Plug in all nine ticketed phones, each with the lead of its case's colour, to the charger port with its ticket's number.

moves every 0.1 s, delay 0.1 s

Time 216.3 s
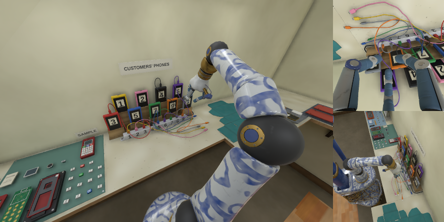C535 R534575385481593530404475516034t500475647i522513647m479512647e548544290 E474535

R539539490492475489500e523513509
R536543493492474490500e524516511
R534546495492474491500e524517513
R528550497491474492500
R523553499491475493500
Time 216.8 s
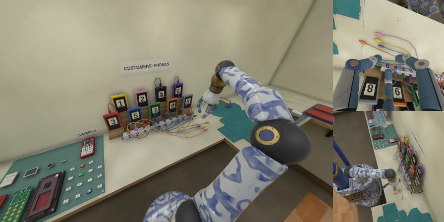C535 R554597380489599509404492473034t500475647i522513647m479512647e561551294 E474535

R514546502493480495500
R506533503495486497500
R501518502497493498500
hold
hold
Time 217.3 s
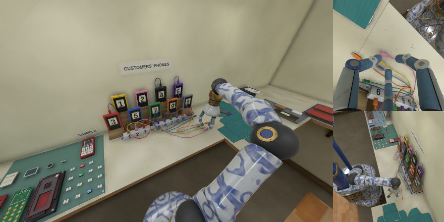C535 R561617380496600495417494445034t500475647i522513647m479512647e569560302 E474535

hold
hold
hold
R500507501501499500500
R499514502501498500500
R499518502501498500500
